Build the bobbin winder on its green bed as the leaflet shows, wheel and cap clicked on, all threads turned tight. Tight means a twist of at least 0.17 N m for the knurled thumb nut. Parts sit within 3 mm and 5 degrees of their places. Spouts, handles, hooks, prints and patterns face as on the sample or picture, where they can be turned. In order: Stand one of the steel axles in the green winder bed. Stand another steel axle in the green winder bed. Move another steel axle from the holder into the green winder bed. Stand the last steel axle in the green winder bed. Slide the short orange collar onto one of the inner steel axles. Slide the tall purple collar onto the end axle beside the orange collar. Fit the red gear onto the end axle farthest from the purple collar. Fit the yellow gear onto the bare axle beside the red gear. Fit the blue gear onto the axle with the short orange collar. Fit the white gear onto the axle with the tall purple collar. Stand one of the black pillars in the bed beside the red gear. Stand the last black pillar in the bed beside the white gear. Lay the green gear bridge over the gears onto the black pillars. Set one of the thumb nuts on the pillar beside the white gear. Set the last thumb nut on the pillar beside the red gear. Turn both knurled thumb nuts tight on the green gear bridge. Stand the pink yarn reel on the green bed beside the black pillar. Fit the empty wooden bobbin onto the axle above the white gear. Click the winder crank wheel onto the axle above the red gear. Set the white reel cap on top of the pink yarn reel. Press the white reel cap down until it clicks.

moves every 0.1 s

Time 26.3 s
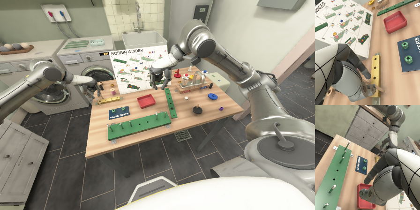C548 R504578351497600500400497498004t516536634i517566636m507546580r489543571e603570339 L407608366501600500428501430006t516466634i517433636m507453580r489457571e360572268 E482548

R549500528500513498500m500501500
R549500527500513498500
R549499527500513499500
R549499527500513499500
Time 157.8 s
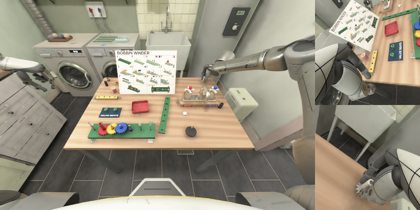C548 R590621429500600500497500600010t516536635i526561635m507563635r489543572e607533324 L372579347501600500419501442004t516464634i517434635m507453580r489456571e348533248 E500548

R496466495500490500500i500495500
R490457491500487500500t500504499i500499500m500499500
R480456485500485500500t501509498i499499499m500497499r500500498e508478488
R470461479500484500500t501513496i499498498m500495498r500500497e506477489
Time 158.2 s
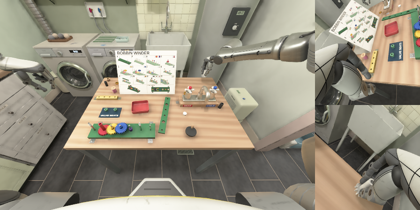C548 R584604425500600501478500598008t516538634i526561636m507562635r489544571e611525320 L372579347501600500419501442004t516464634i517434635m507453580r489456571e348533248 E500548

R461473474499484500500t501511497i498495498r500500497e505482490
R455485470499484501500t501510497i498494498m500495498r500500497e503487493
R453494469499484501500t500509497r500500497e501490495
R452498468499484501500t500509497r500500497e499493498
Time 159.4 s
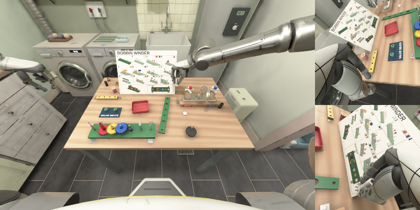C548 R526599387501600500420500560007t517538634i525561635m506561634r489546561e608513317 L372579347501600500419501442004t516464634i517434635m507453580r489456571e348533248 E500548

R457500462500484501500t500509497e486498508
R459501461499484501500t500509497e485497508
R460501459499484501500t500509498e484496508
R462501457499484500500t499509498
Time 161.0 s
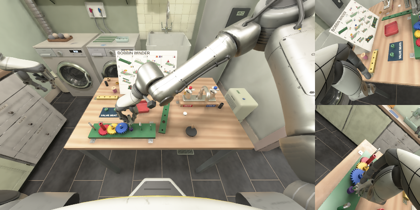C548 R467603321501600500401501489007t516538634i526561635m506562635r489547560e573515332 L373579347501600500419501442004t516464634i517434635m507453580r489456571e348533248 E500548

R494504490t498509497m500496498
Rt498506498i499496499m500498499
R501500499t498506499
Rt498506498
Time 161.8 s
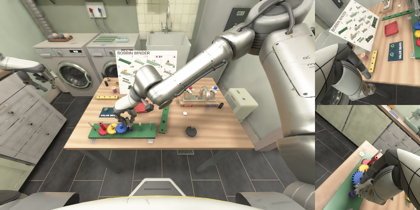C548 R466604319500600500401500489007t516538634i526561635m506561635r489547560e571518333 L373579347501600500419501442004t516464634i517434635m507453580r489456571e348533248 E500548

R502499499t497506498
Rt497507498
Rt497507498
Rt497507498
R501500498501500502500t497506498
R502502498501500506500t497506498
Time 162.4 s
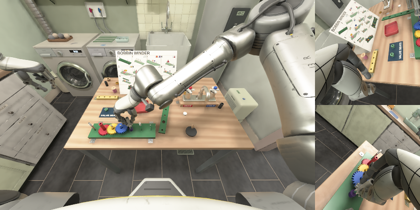C548 R466604319499600500401499489007t516538634i526561635m506561635r489547560e572519334 L373579347501600500419501442004t516464634i517434635m507453580r489456571e348533248 E500548

R503504498501500507500t497506498
R502505498t497507498i499496498
R500504498t497507498
R500504499t497507498
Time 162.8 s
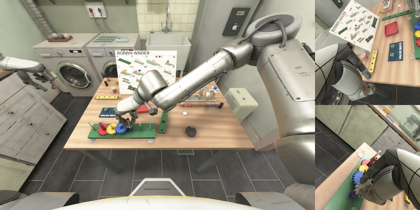C548 R466606319493600501401493489007t516538634i526560635m506561635r489547560e576527335 L373579347500600500419501442004t516464634i517434635m507453580r489456571e348533248 E500548

R500503499t497507498
Rt497507498
Rt497507498
Rt497507498
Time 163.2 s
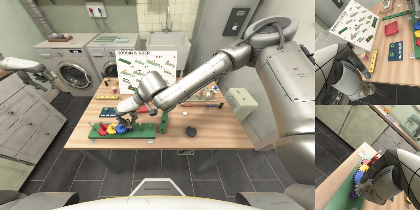C548 R466607319493600501401493489007t516538634i526561635m506561635r489547560e576528335 L373579347501600500419501442004t516464634i517434635m507453580r489456571e348533248 E500548

Rt497506498
R501501498501498500500t497506498
R501504498503494499500t497507498
R501507498504490499500t497507498
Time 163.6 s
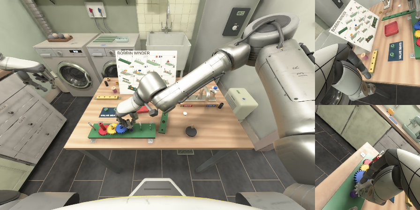C548 R466608319494600503402494483007t516537634i526560635m506561635r489547560e575527335 L373579347501600500419501442004t516464634i517434635m507453580r489456571e348533248 E500548

R501512499503487499500t497507498
R501512499501489500500t497507498
R501510499t497507498
R502507499t497508498
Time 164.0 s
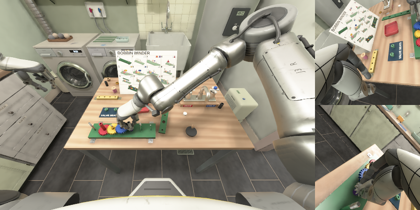C548 R466613319494600504404495471007t516538634i526560635m506561635r489547560e571523335 L373579347501600500419501442004t516464634i517434635m507453580r489456571e348533248 E500548

R502503499500500500500t497508498
Rt497508498
Rt497506498
Rt497506498
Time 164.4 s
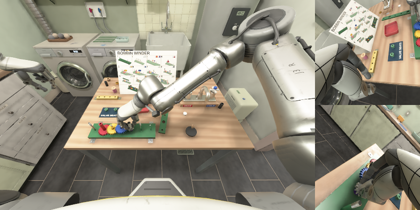C548 R466613319494600504404495471007t516538634i526561635m506562635r489547560e571524335 L373579347501600500419501442004t516464634i517434635m507453580r489456571e348533248 E500548

Rt497506498
Rt497506498
Rt497506498 Lt499505501i500493502m499500505
Rt497507498 Lt497519502i499478503m499496522
Rt497507498 Lt494534501i505465501m497474545
Rt497507498 Lt494538498i508468499m499449548
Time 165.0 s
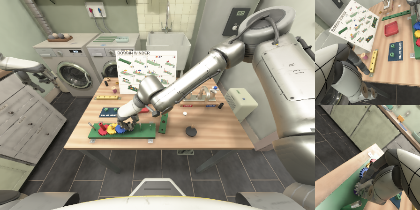C548 R466613319494600504404495471007t516538634i526561635m506562635r489547560e571524335 L373579347501600500419501442035t513482637i517413638m506449605r489456571e348533248 E500548

Rt497506498 Lt496528496i508475496m499441530
Rt497506498 Lt498515497i505487497m503463509
Rt497506498 Lm502480500
Rt497507498
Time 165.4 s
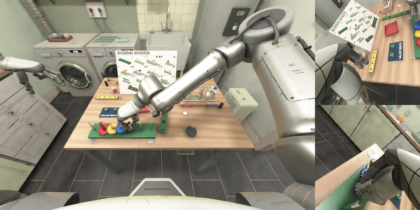C548 R466613319494600504404495471007t516538634i526561635m506562635r489547560e571524335 L373579347501600500419501442102t509510633i525391636m506392635r489456571e348533248 E500548

Rt498505498i500497499 L502499499t501496501i500498500m500504501
Rt499502500i500499500m500499500 L504501504500499500500t501492501i500502500m500511501
Rt500499500i500501500m500501500 L507505512500498500500t502490501i500507500m500512500
L511511523500496500500t502490500i500509500m500510500
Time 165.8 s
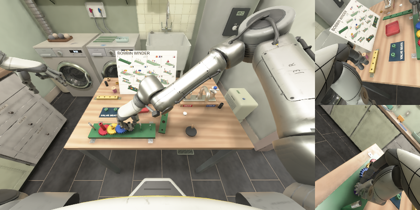C548 R466613319494600504404495471009t516537634i526561635m506562635r489547560e571524335 L374580350501600500420501440090t510503634i525393636m506399636r489456571e347537251 E500548

R501498499t500499500i500501500m500501500 L515515533500494500500t502491500i500510500m500510500
R501492499500501500500t500499500i500501500m500501500 L519518540501492501500t502491500i500510500m500511500
R501482499500503500500t500497500i500503500m500504500 L521519543501492501500t502490500i500510500m500511500
R501468498500506500500t499497500i500504500m500505500e502472491 L521519543501492501500t502490500i500510500m500511500
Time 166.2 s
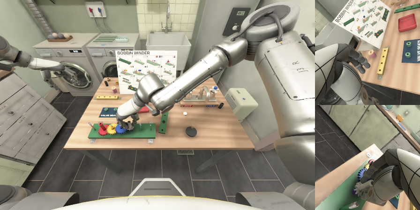C548 R466610319494600504404495473012t516535634i526563635m506564635r489547560e572522334 L380588365500600499426500433066t512491634i525406636m506412636r489456571e349551265 E500548

R502456499500508500500i500505500r500499503e503461486 L521519544501491500500t502490500i500510500m500511500
R506449501499510499500r500499505e507454481 L520519544501491500500t502490500i500511500m500511500
R511448504499511499500m500501500r500499506e512454477 L520519544501492501500t502491500i500511500m500506500
R521454510499511499500i500501500r500499506e520456473 L521520544501492501500t502491500i500511500m500506500
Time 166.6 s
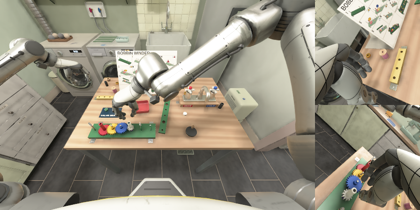C548 R469591320495600504401496486019t516533634i526568635m506568635r489546565e576505327 L388596384501600499434500425040t514479634i525420636m506425636r489456571e356561282 E500548

R531462517499510499500r500499505e528464472 L521521544501491501500t501492500i500506500
R540475522499510499500r500498504e535478475 L520520544502491501500t500497500i500505500
R546486524500511499500e539492479 L520520544502492501500t501497500
R548494526500511499500r500499502e540501483 L519521541501493501500t500498499i500504499m500502499
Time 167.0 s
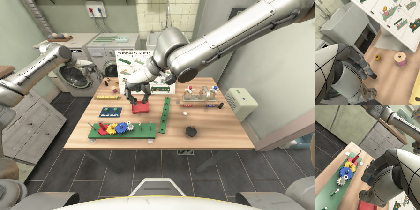C548 R483579329496600504400496502019t516533634i526568635m506568635r489544570e591494316 L396605403500600499444500417028t515472634i525427636m506428636r489456571e367568298 E500548

R549498527499510499500e538505484 L516521536501494501500t500499500i500501500m501500500
R549500526499510499500 L511518525t500499500
R548500524500511499500 L506514514
R550500522500511499500 L502507505
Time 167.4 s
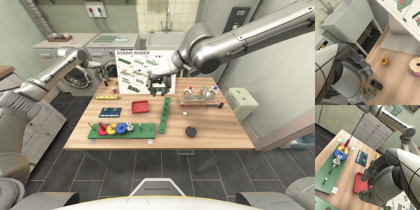C548 R503579340497600503402497517019t516533634i526568635m506568635r489543572e607497308 L400613414500600499448499415026t515471634i525428636m507428636r489456571e376572307 E500548

R551500520499511499500e532508479
R553500518499511499500
R553499515500510499500
R554500512500510498500
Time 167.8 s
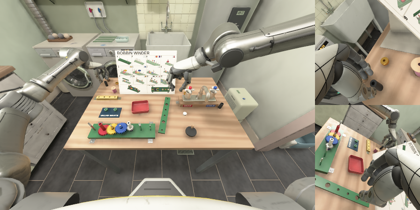C548 R524579348498600502405497532019t516533634i526568635m506568635r489543572e622501298 L400614415500600500448500415026t515470634i525428636m507428636r489456571e376572308 E500548

R554499509499511498500e527508472
R555499507499511499500e525508470
R555499505499511499500e523509470
R555500505499511499500e522511471
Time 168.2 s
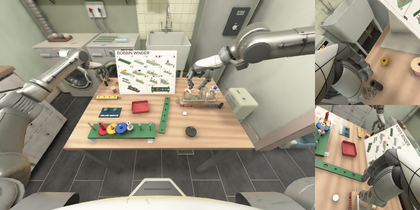C548 R547579352499600501411499546019t516533634i526568635m506568635r489543572e634505284 L400614415500600500448500415026t515470634i525428636m507428636r489456571e376572308 E500548

R554500505499510499500e519511472
R552500504499507499500e516511475 L501499499
R548499504500504499500e512509480
R537499503
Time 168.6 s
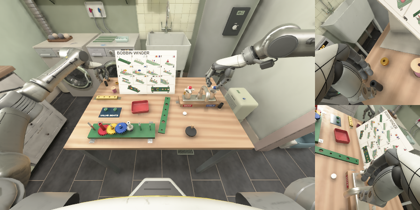C548 R569579355499600500417499556019t516533634i526568635m506568635r489543572e641510272 L400613415500600500448500415026t515470634i525428636m507428636r489456571e376572308 E500548

R525499502
R512499501
hold
hold
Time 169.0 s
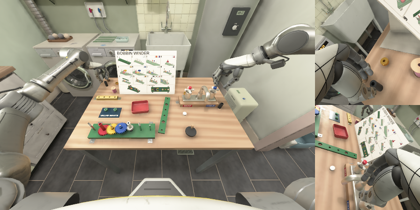C548 R576579356500600500417500556019t516533634i526568635m506568635r489543572e643511270 L400614415500600500448500415026t515470634i525428636m507428636r489456571e376572308 E500548

hold
hold
hold
R499499499 L499499499
hold
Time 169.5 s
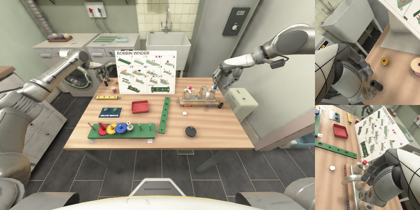C548 R575579356500600500417500556019t516533634i526568635m506568635r489543572e643511270 L400614415500600500448500414026t515470634i525428636m507428636r489456571e376572308 E500548

hold
hold
L500502499
L501506499
R499499499 L501513499
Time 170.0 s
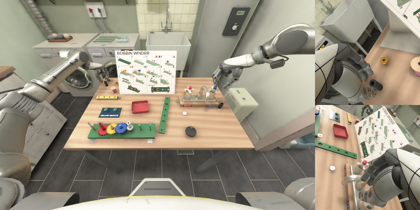C548 R575579356500600500417500556019t516533634i526568635m506568635r489543572e643511270 L400615415500600500448500415026t515470634i525428636m507428636r489456571e376573308 E500548

L500517499
L500515499
L500510499
L500504498
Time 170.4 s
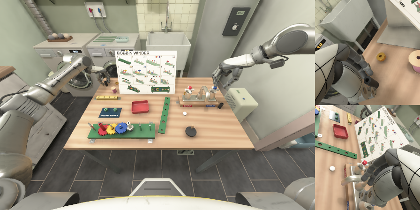C548 R575579356500600500417500556019t516533634i526568635m506568635r489543572e643511270 L400621415500600500448500415026t515470634i525428636m507428636r489456571e377576308 E500548

hold
L500499499
hold
Li500503500m499502500
Lt501496501i500506500m499506500
